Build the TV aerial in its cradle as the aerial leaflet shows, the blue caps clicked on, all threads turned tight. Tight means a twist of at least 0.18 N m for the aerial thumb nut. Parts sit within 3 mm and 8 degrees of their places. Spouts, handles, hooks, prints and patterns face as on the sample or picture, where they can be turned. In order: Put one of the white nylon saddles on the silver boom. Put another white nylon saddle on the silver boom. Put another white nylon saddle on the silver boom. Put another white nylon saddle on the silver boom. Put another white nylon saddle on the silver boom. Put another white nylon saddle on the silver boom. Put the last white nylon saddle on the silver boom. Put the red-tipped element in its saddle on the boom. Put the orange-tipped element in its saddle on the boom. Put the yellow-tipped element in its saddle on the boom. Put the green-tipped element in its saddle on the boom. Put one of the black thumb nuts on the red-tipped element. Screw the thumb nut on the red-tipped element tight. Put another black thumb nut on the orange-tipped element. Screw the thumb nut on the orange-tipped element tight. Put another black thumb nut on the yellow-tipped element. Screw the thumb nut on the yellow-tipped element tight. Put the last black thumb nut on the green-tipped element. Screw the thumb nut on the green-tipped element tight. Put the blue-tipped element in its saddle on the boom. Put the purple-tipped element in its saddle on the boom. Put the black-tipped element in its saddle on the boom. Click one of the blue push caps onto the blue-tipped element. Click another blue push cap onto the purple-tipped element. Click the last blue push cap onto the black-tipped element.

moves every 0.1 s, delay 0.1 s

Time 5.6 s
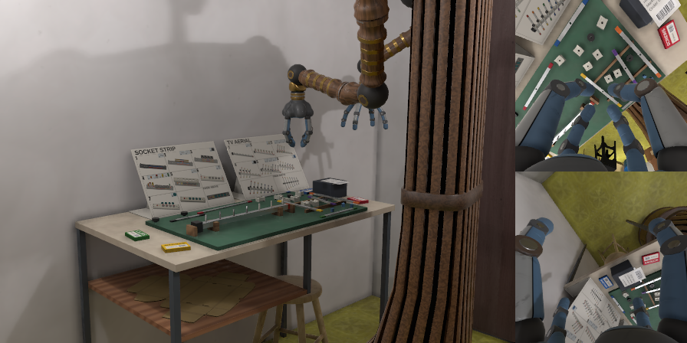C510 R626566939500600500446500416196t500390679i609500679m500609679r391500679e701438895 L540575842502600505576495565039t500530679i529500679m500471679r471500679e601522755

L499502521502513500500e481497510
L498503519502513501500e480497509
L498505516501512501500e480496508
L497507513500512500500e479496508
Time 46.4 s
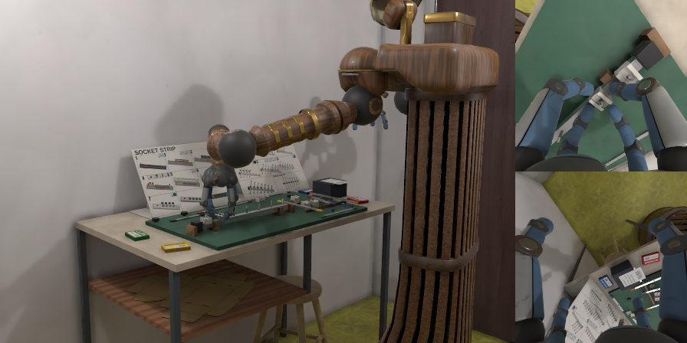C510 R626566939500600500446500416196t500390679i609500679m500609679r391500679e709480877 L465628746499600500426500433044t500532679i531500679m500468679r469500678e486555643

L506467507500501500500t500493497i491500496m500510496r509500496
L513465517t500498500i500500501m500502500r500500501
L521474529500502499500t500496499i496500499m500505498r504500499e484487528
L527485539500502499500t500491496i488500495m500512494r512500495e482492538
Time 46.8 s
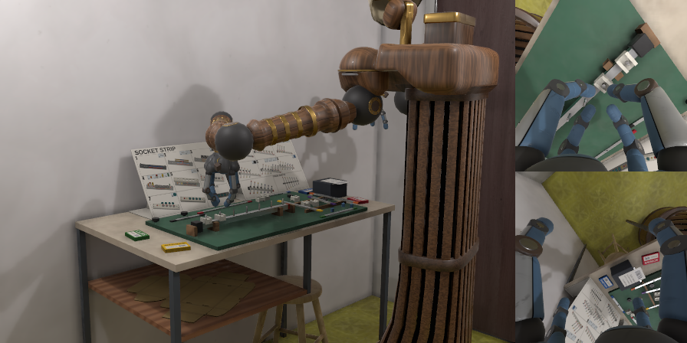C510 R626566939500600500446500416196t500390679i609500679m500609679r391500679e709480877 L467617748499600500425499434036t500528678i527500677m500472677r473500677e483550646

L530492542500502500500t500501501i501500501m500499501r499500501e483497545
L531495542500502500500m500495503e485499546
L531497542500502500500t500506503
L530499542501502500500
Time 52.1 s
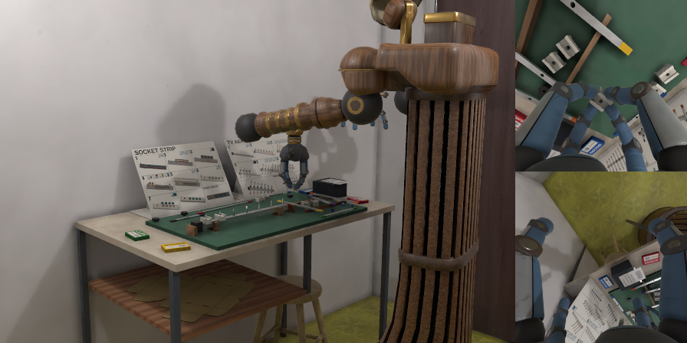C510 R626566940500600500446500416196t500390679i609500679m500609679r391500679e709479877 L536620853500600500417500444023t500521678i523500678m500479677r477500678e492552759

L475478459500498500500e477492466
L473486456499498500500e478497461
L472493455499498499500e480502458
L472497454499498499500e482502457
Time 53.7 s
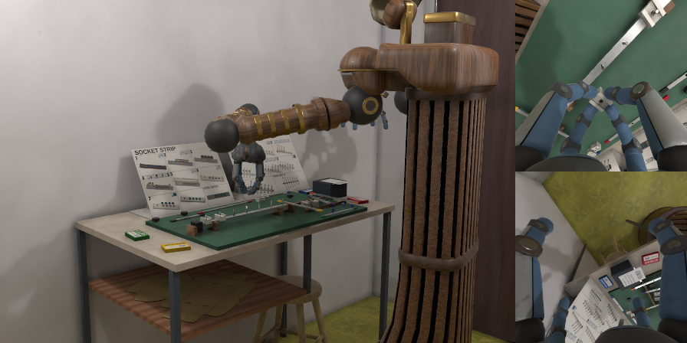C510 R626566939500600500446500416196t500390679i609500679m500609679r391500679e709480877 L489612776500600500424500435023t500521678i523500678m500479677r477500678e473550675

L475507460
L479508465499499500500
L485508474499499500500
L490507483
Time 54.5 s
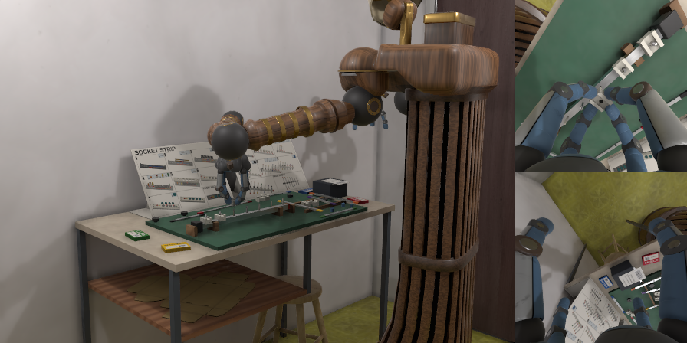C510 R626566939500600500446500416196t500390679i609500679m500609679r391500679e709480877 L476617757500600500427500432023t500521678i523500678m500479677r477500678e481551652

L500500499
L500502499
L501504499
L501505499
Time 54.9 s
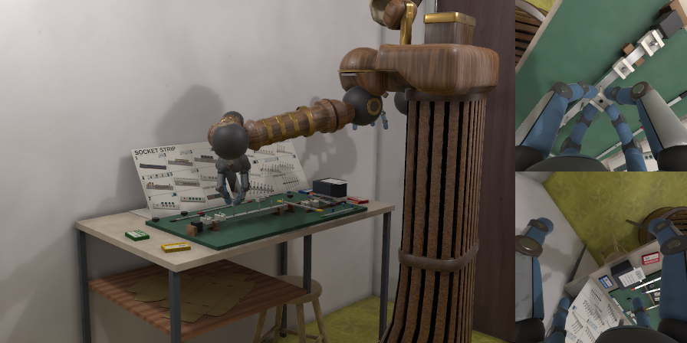C510 R626566939500600500446500416196t500390679i609500679m500609679r391500679e709480877 L476618757500600500427500432023t500521678i523500678m500479677r477500678e481551652

L500505499
L500505499
L501506499
L501506498
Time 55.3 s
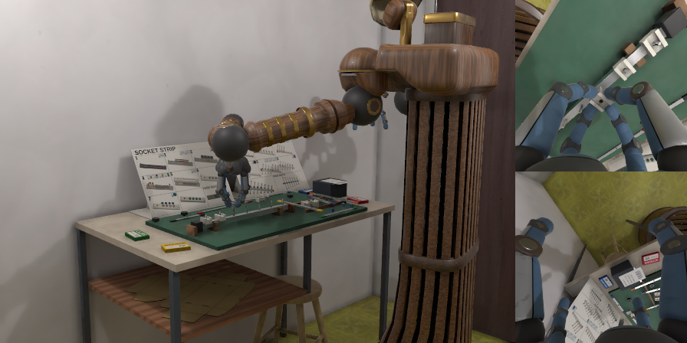C510 R626566939500600500446500416196t500390679i609500679m500609679r391500679e709480877 L477620757500600500427500432023t500521678i523500678m500479677r477500678e481553653

L500505498
L500505499
L500505499
L500505499t500492496i484501492m500515492r516501492
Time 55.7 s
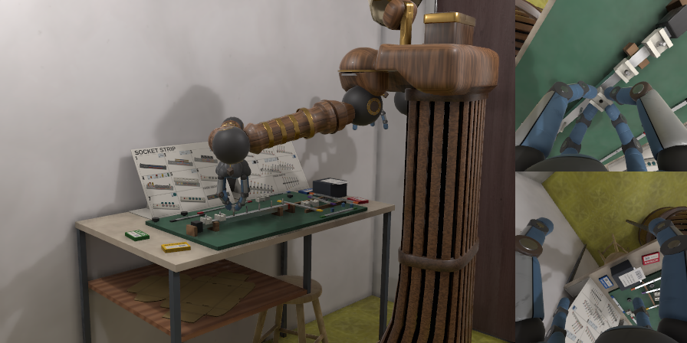C510 R626566939500600500446500416196t500390679i609500679m500609679r391500679e709480877 L477623757500600500427500432023t500521678i523500678m500479677r477500678e481554653

L500505498
L501505498
L501505499e500500501
L500505499e500500501
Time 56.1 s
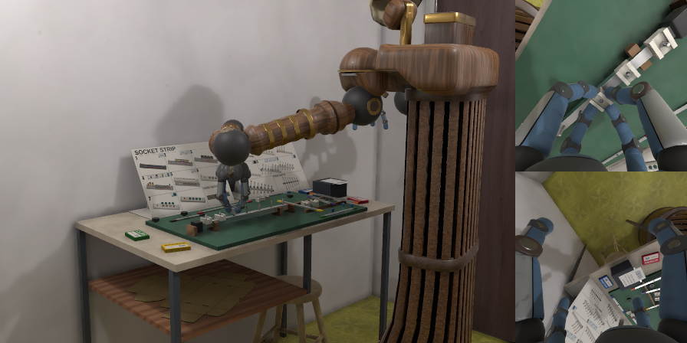C510 R626566939500600500446500416196t500390679i609500679m500609679r391500679e709480877 L477625757500600500427500432023t500522678i523501678m500479677r477501678e482556652

L500505499e500502501
L500505499e500503501
L500504499t500493496i488500494m500510494r512500494
L501503498t500498499i496500498m500504498r504500498
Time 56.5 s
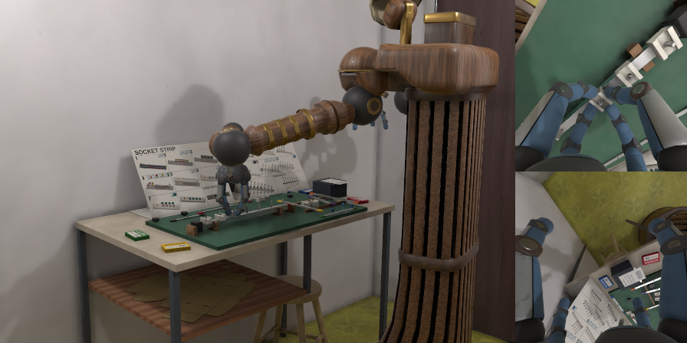C510 R626566939500600500446500416196t500390679i609500679m500609679r391500679e709480877 L476628757500600500427500432023t500522678i523501678m500479677r477501678e482556653

Lt500501500i501500500m500499500r499500500
Lt500501500i501500500m500499500r499500500
L500499499t500502500i502500500m500498500r498500500
Lt500502500i502500500m500498500r498500500
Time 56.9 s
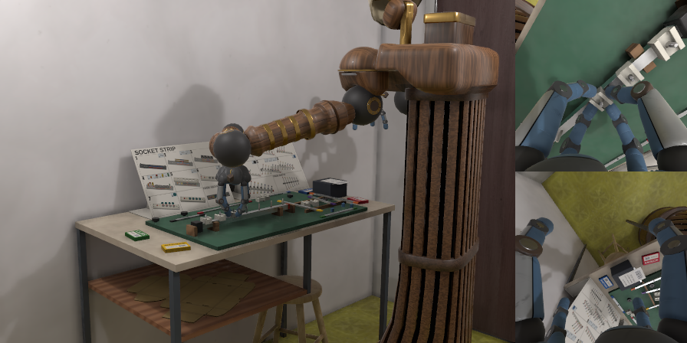C510 R626566939500600500446500416196t500390679i609500679m500609679r391500679e709480877 L477629757500600500427500432026t500523678i525501678m500478677r475501678e482557652

Lt500506500i506500500m500494500r494500500
Lt500506500i505499500m500493501
Lt500505500m500494501r496499500
Lm500496501
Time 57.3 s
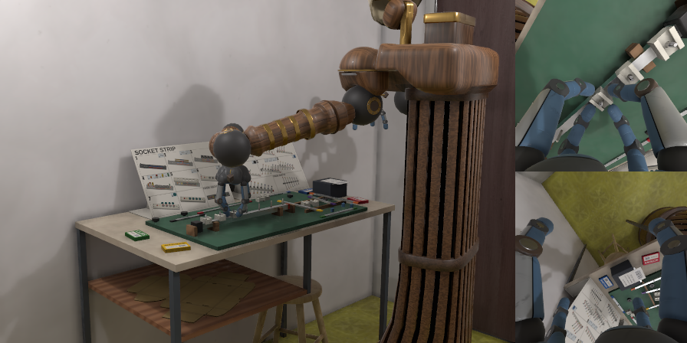C510 R626566939500600500446500416196t500390679i609500679m500609679r391500679e709480877 L476628757500600500427500432039t500530678i530501678m500472678r470501678e482557653

Li501500501
Lr499500501
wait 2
Lt500501501
L501497499
L501489499
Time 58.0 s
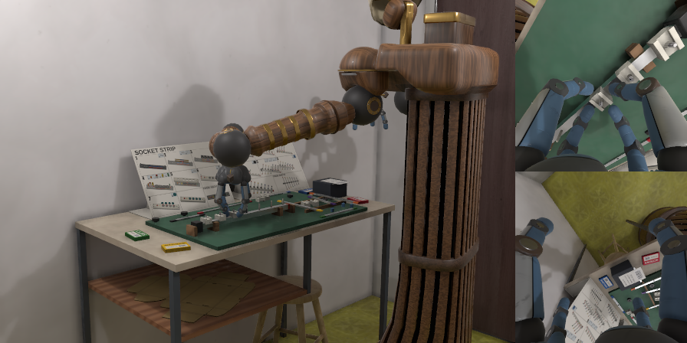C510 R626566939500600500446500416196t500390679i609500679m500609679r391500679e709480877 L477628757500600500427500432043t500532679i531500679m500469678r468500679e482557653

L501480500t500497500i498500500m500502501r503500500
L502470507t500495498i493500497m500505498r507500497
L505464517t500498500i498500500m500501501r502500500
L509471532500499500500m500500501e484484536
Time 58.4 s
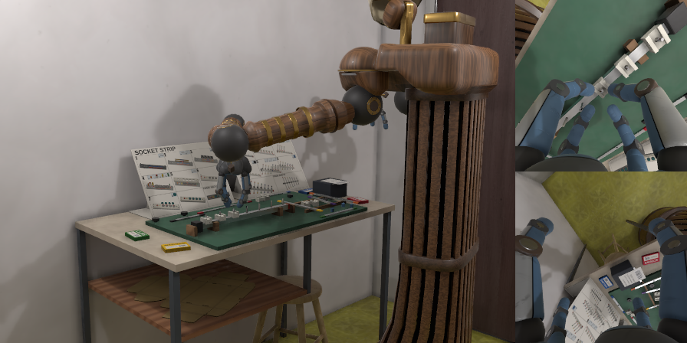C510 R626566939500600500446500416196t500390679i609500679m500609679r391500679e709480877 L477618759500600500427500432037t500528678i528500678m500472678r472500678e480553654

L512482544i502500501m500499501r498500501e483488548
L513490550
L514495551
L515498550
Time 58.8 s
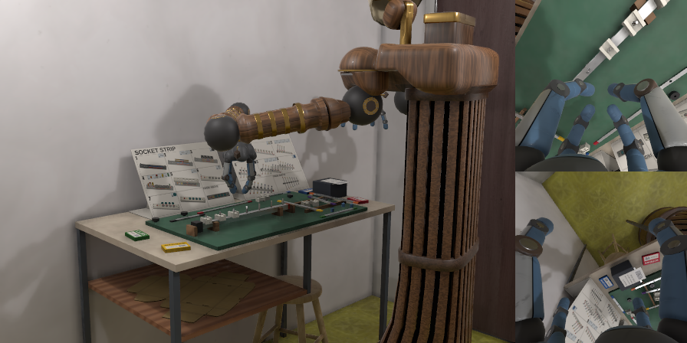C510 R626566940500600500446500416196t500390679i609500679m500609679r391500679e709480877 L482611779500600499427499431039t500529679i529500679m500471679r471500679e473548673

L515498549e496499554
L515499549e498496552
L514499550
L514500550501499500500
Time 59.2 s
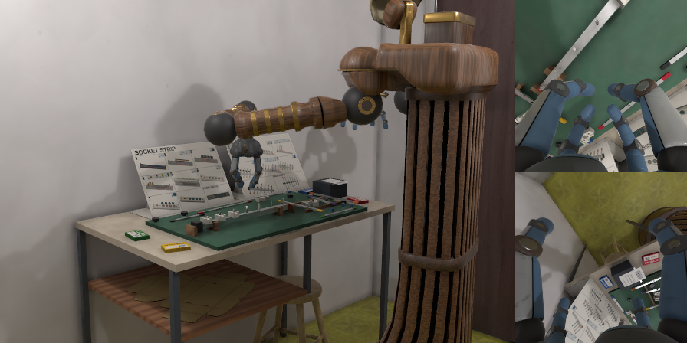C510 R626566939500600500446500416196t500390679i609500679m500609679r391500679e709480877 L488610802500600499427500431039t500529679i529500679m500471679r471500679e471547697

L514500550
L514499550e509495551
L514499550
L514499550
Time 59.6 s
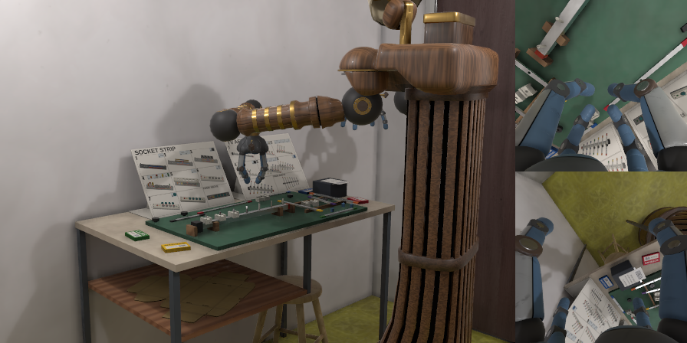C510 R626566940500600500446500416196t500390679i609500679m500609679r391500679e709480877 L494611825501600499428500431039t500529679i529500679m500471679r471500679e473546720

L514501550
L514503549e521497550
L514505548502499501500e523497548
L512506544e524500544
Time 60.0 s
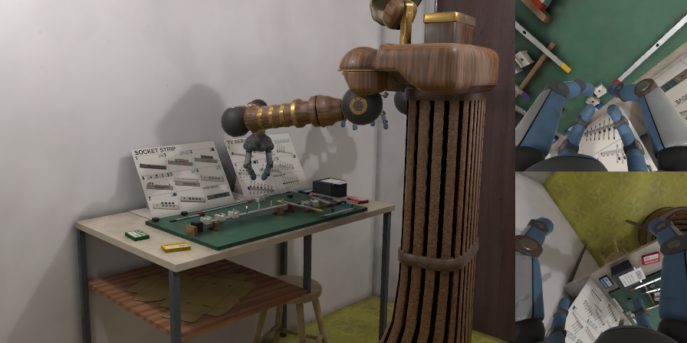C510 R626566940500600500446500416196t500390679i609500679m500609679r391500679e709480877 L500612848501600499428500431039t500529679i529500679m500471679r471500679e481545743

L510508538e523501537
L507508527
L504507517
L501504507
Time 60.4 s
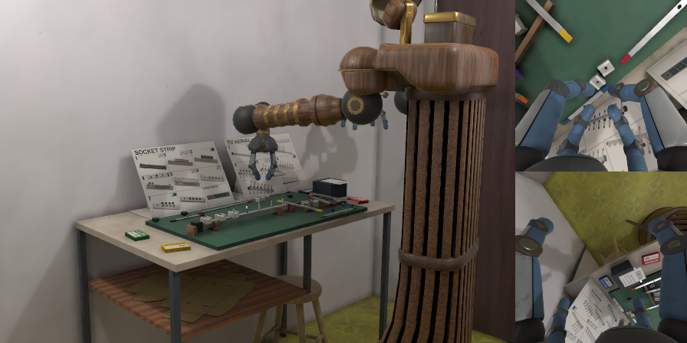C510 R626566940500600500446500416196t500390679i609500679m500609679r391500679e709479877 L504615863500600499428500430039t500529679i529500679m500471679r471500679e490545759

hold
hold
hold
L501507498
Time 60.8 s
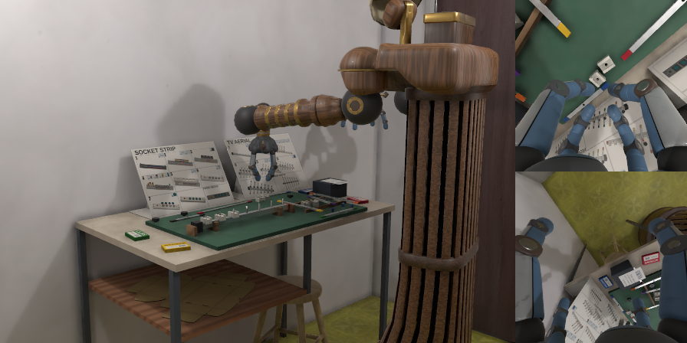C510 R626566939500600500446500416196t500390679i609500679m500609679r391500679e709479877 L504616865500600500428500430039t500529679i529500679m500471679r471500679e491545761

L502517498500501500500
L501524499
L500526499500501500500
L500524498e505510503
